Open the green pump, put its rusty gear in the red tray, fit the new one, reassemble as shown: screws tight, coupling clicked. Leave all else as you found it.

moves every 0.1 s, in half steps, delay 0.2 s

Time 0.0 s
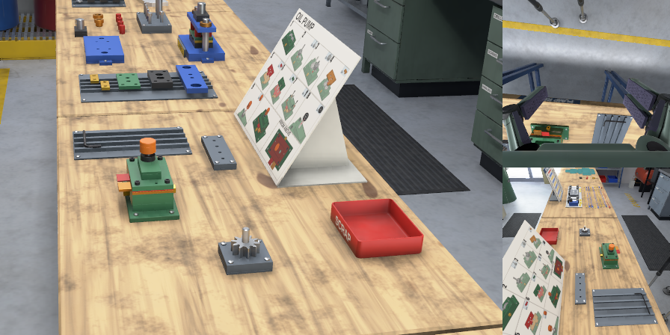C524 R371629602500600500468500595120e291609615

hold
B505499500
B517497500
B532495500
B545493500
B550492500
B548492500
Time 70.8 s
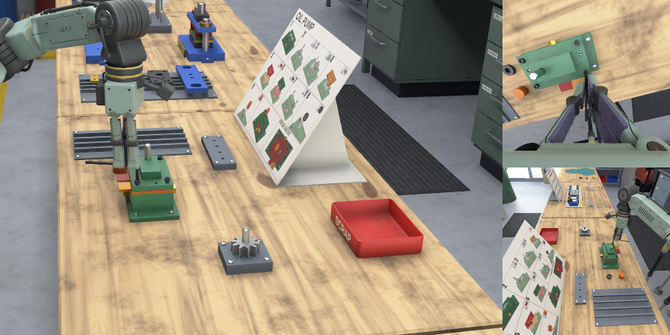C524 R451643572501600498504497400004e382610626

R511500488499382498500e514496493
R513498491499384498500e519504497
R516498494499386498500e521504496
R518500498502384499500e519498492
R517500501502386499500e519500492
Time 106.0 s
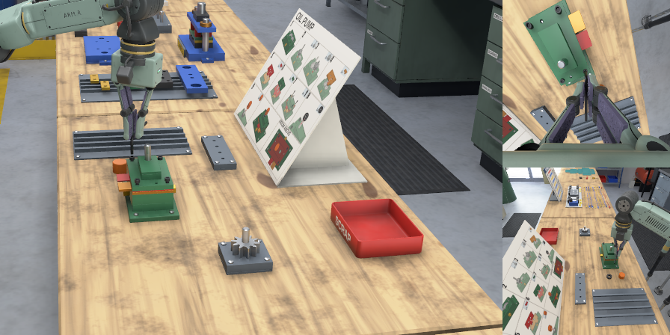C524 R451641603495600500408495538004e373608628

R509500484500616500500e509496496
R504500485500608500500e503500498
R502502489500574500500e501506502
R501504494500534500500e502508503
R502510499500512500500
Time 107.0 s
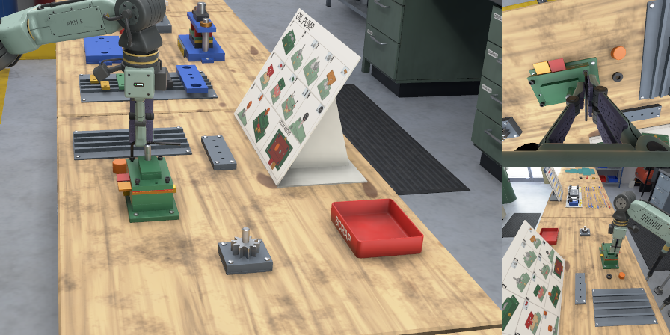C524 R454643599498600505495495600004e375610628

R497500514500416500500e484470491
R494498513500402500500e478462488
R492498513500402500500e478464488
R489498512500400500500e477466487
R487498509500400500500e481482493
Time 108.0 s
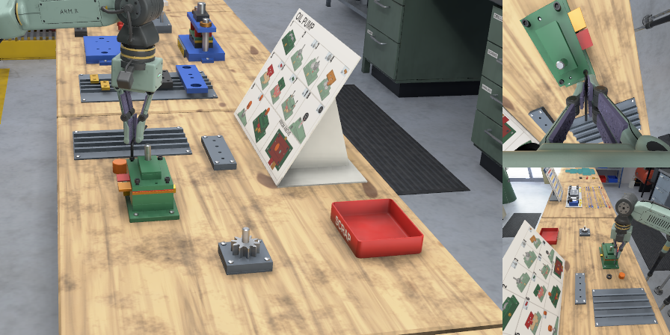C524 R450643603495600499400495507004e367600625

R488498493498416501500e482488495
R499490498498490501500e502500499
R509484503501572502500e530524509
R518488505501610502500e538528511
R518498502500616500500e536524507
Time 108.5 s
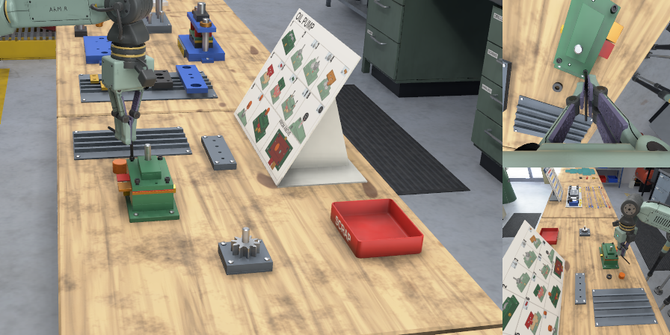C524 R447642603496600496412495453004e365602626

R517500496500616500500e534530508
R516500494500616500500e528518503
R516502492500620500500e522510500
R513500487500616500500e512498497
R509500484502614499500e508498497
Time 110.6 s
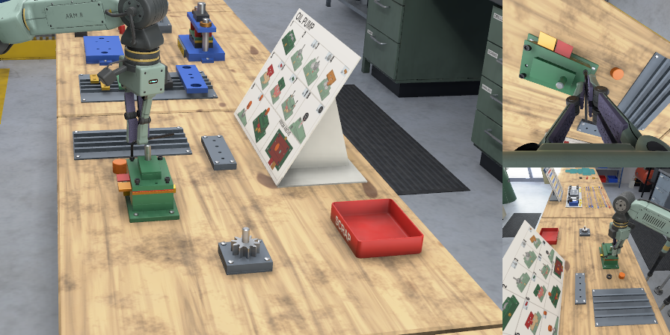C524 R453643602496600503433495574004e371602626

R486498504501404502500e485502503
R484498501501402502500e483502504
R484500498500400500500e483508507
R485500496500400500500e479500502
R488498493498416501500e478484493
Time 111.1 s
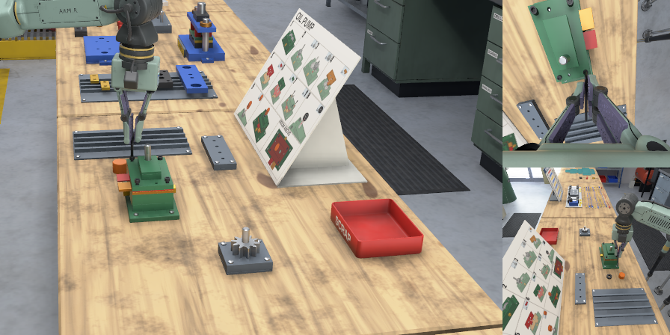C524 R449643603495600498401495489004e366600625

R499490498499490503500
R509484503501572502500
R517490503500610500500e537530512
R518498502500618500500e534526508
R518500498500616500500e536528507
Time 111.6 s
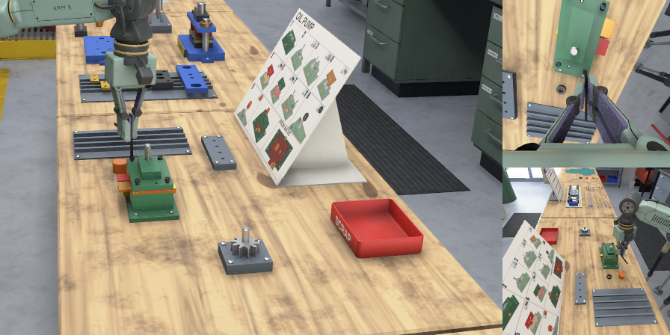C524 R448641603495600497408494462004e366602626

R518500495500620500500e532524505
R515500490500620500500e521506498
R511500488500618500500e513502498
R507500486500616500500e506498498
R506500484500610500500e507508503
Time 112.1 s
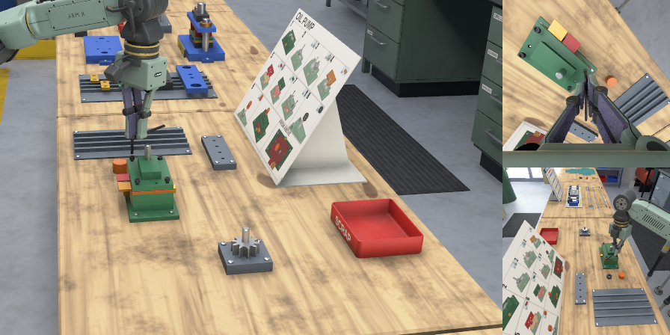C524 R453641602495600502425495566004e374607627

R504502488502574499500e508514504
R502504496500532500500e502510503
R499510498
R499516498e492494498
R500512500500500500500e492492498
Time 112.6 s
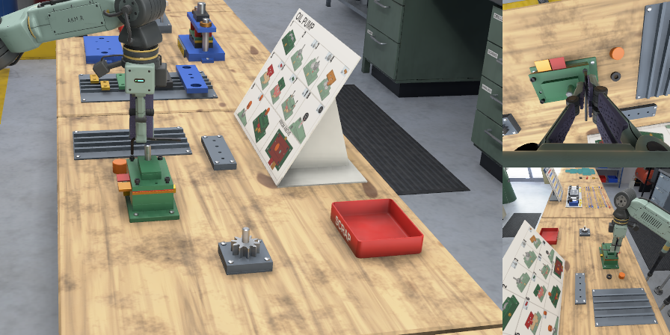C524 R454641599498600506494494600004e376609628

Re494494499
hold
hold
R500500507500460500500
R497498514499422498500
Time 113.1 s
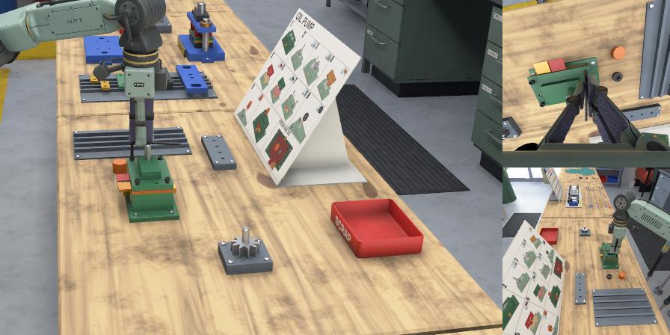C524 R454643599498600505495495600004e375608628

R494498513499406498500e479470490
R492498513500408500500e479464487
R491498511501408502500e481464486
R489498509501408502500e484482494
R487498506500410500500e486498500
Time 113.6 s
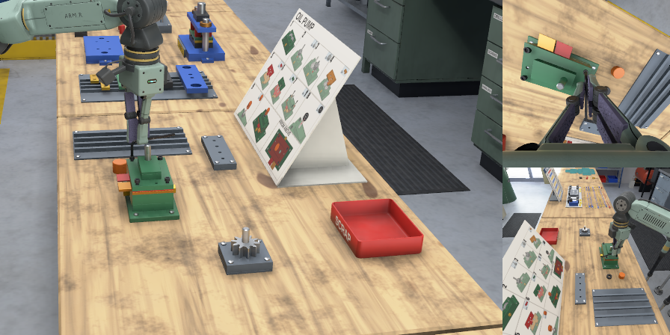C524 R453643602496600503436496577004e371603626

R489498505500422500500e488504503
R499490498500494500500e510516508
R511484495501572502500e530526509
R515490490501610502500e535534510
R514498488501616502500e533536509
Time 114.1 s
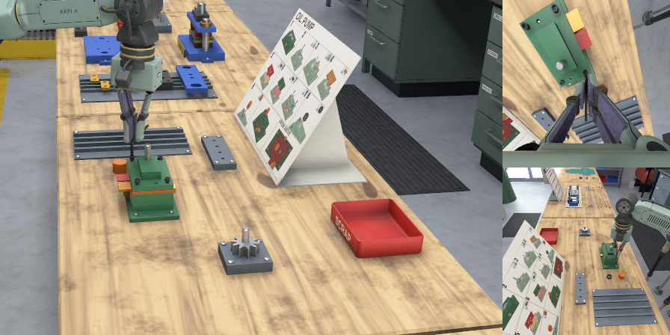C524 R451642603496600500404496526004e368602626

R509500489500600500500e513508501
R505500489500582500500e502496499
R502500492500550500500
R502504496500524500500
R500512500500510500500
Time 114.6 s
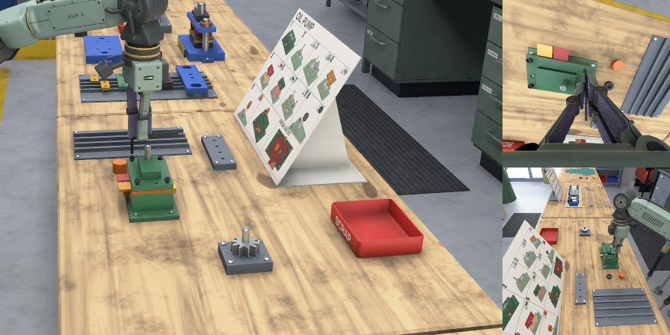C524 R454641600497600504465495593004e374607627

R500516500
R500510500
R500504500
hold
hold
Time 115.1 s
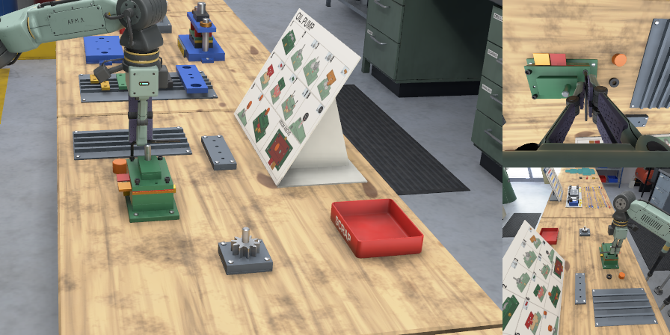C524 R454643600497600505476495597004e375609628

R497500507500458500500e488480493
R494498513500414500500
R492498513500400500500e478466488
R489498512500398500500e477462487
R487498509500400500500e476470489
R486498507501400502500e483492499
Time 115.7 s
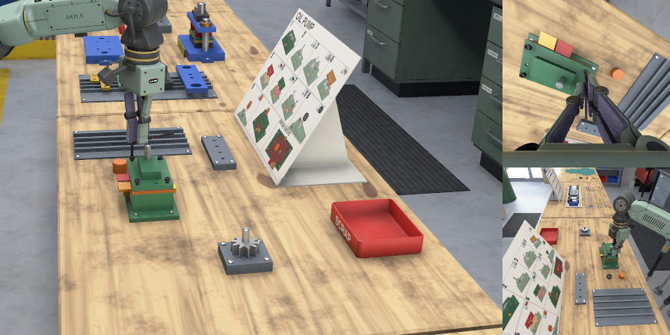C524 R453643602496600502425495566004e370602625

R485500503501398502500e484498501
R484500501500398500500e482502502
R484498498500398500500e478498500
R488498496498416501500e486508504
R499492498498490501500e509522511
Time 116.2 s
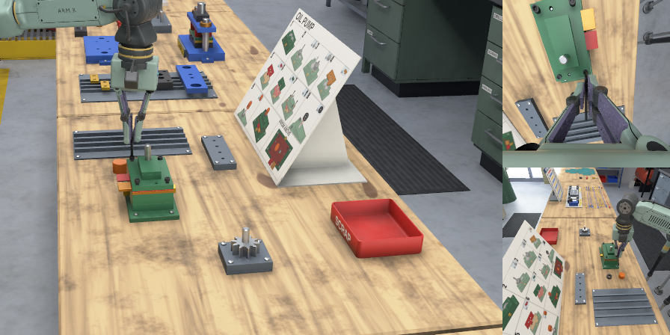C524 R449643603496600498401495486004e366601625

R509484503500566500500e526518507
R512476504500580500500e527508501
R513472501499566498500e522506500
R519476499499580496500e531516503
R528486498499600496500e541526504
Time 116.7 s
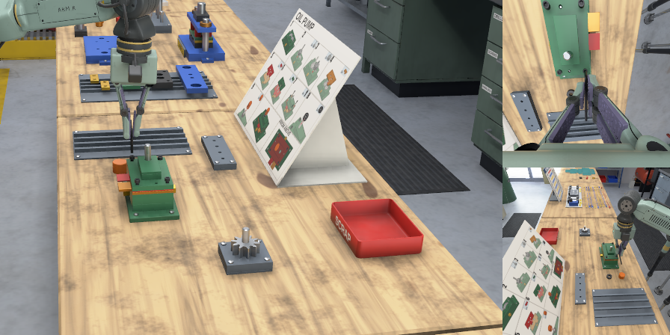C524 R449640603495600498401495489004e368604627

R535490498501610497500e538508496
R538492496501612497500e538500492
R539494493501614497500e531492489
R538502492502610496500e531500492
R534504489502612496500e531512496
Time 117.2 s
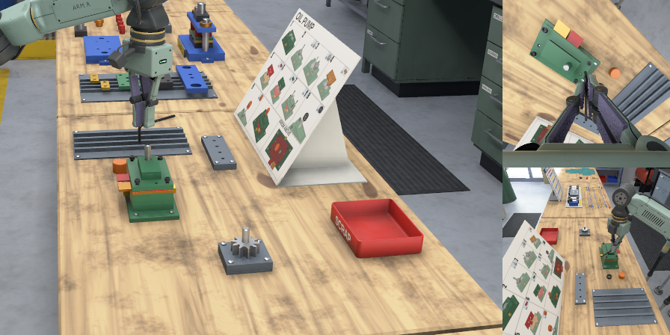C524 R457635603498600500432498573004e378607626

R528506488503612498500e527512497
R520510487504614499500e511498495
R511516488504610499500e504502499
R503520491503588501500e503520508
R500524493503564501500e496514508
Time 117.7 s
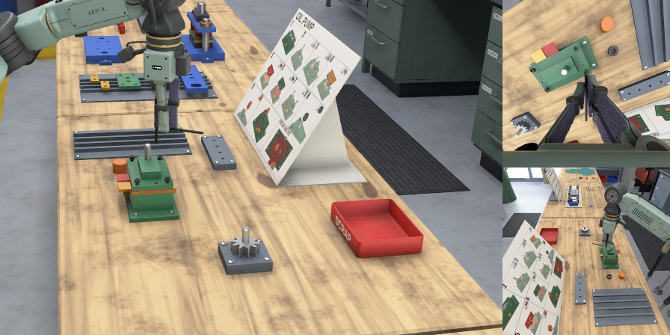C524 R466637600501600504539496592004e385608625

R499522496502534499500e488498503
R499516498500510500500e487490499
R497516499e491496501
R500516500
R500510500
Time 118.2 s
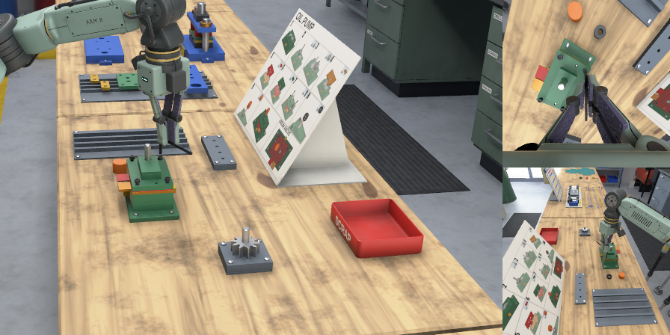C524 R466642599503600504572495569004e383609626

hold
hold
R504500507500450500500
R509498513500400500500e500468486
R507498517500384500500e498460482
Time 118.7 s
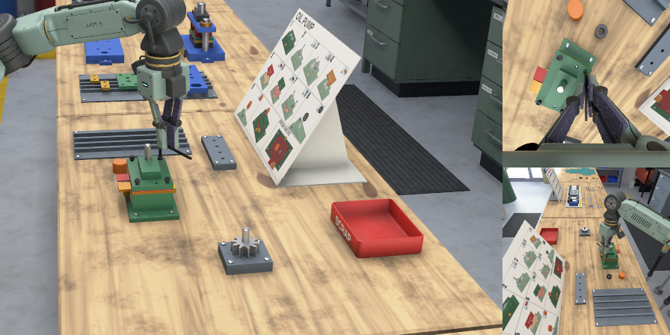C524 R466644599502600505569495572004e383609626

R505498518500382500500e496462483
R501498519501382502500e498476489
R495498518503382501500e499492496
R491498516503384501500e491488497
R488498515500384500500e489498502
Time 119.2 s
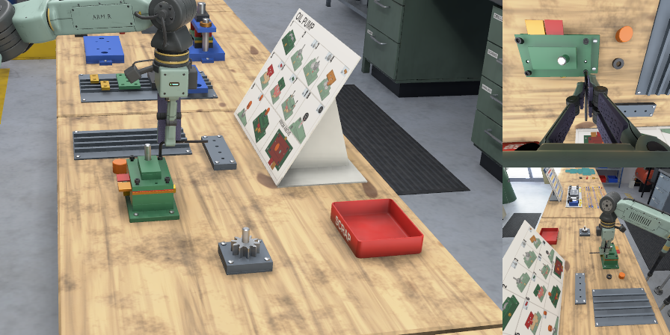C524 R467644604497600503456496590004e383601622

R486500512500384500500e488498503
R484500508501380502500e487506506
R482500502501384502500e483498504
R483500499501384502500e480504506
R482500495501384502500e478496503
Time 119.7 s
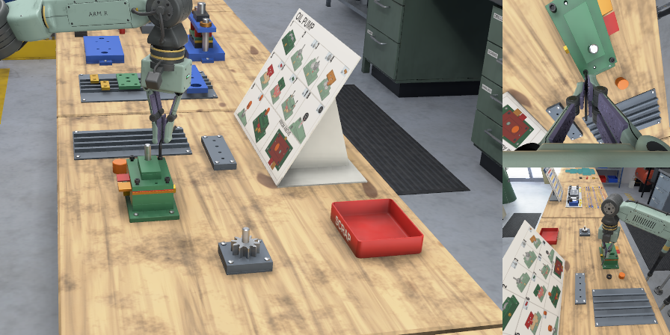C524 R463644606495600499401495511004e380601623

R486498493498400501500e476482497
R496492498498482501500e496494498
R509484503498570501500e524518503
R518490505500608500500e536532507
R518498502500614500500e534526504
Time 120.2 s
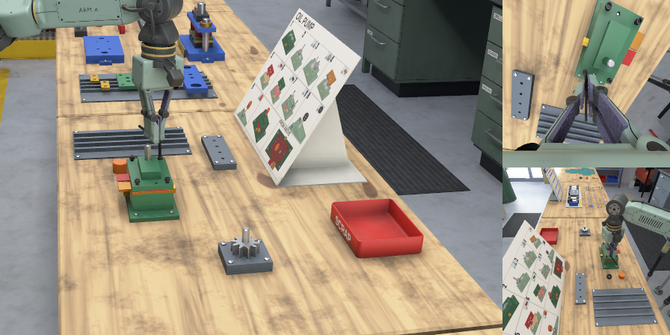C524 R460643606496600496411495454004e375599623

R518500498501618502500e529518500
R517500493500616500500e524518501
R515500490500618500500e524524503
R511500488500618500500e519526504
R509500484500620500500e506502498
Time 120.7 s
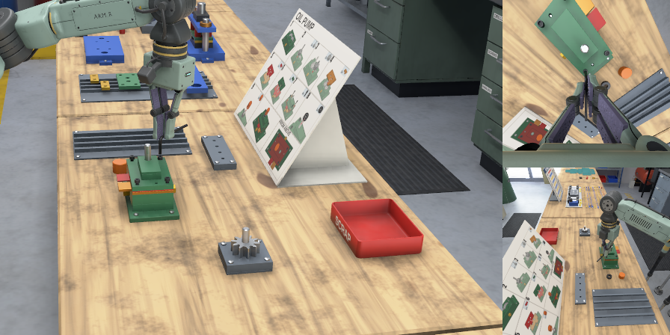C524 R465642605495600502425495566004e385607625

R505500482500618500500e502500499
R502498482499616498500e501510504
R501500483499618498500e492502503
R494502484500620500500e489504505
R490500485500616500500e487506506
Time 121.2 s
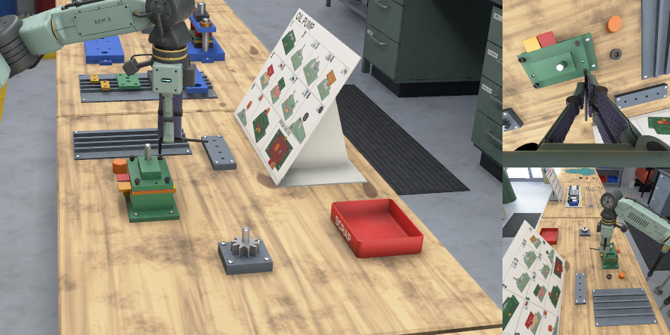C524 R467642601499600505515496599004e386609625

R491500489500588500500e484500506
R493504493500560500500e489502505
R496510498500532500500e495504503
R498516501e498508504
hold
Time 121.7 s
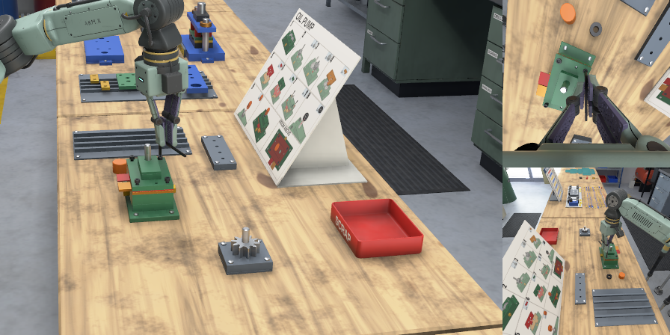C524 R465643598503600504584495555004e383610626

R500504500
hold
hold
R506500506500454500500
R509500511500408500500e501470487
R509498513500392500500e499462484
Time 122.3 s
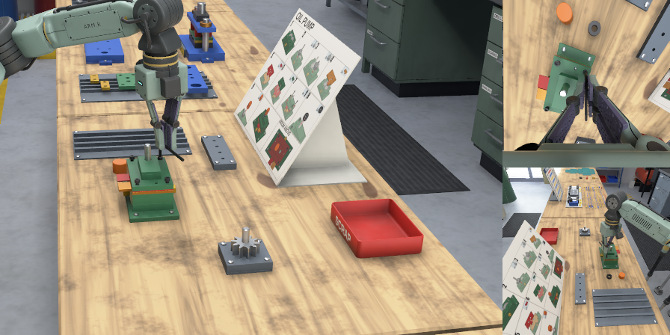C524 R465644598503600504581495558004e383611627

R507498514502392499500e499464484
R504498517503392501500e499466484
R501498516503390501500e497468485
R497498517503392501500e499492496
R494498516500390500500
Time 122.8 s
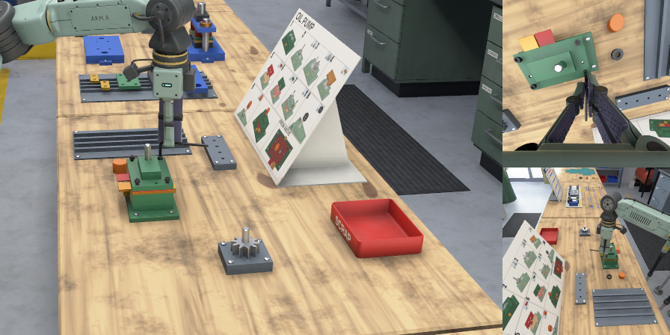C524 R467644602498600505494495600004e383602623

R490500514500390500500e494500502
R488500511501392502500e491500504
R485500510501390502500e488498503
R483500507501390502500e484504506
R482500502501392502500
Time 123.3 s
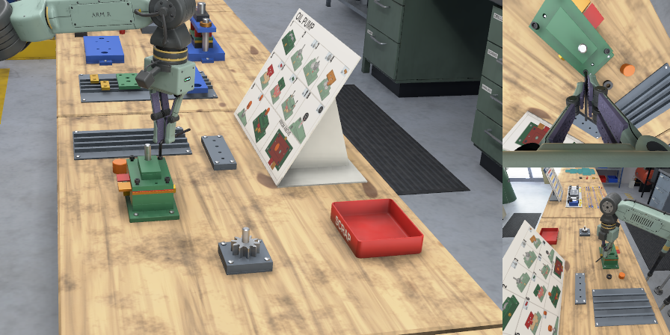C524 R464644606495600500406495535004e381601623

R483500499500394500500e480500506
R485500496500392500500e479496504
R488498493498408501500e483502504
R499490498498486501500e508524509
R509484503500570500500e529528507
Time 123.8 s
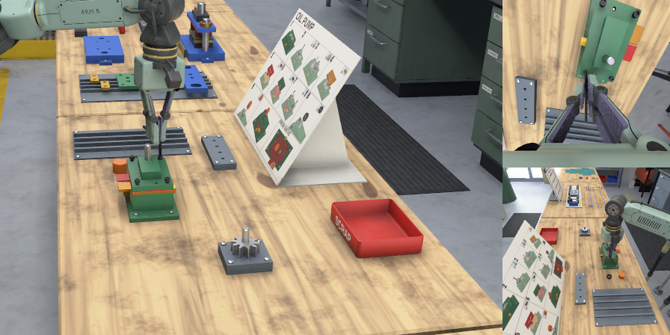C524 R460644606497600496415495447004e376600624

R517490503501608502500e534518501
R518498502501620502500e533520499
R518502498500616500500e530526502
R517500493500618500500e527526501
R515498490500618500500e516500494
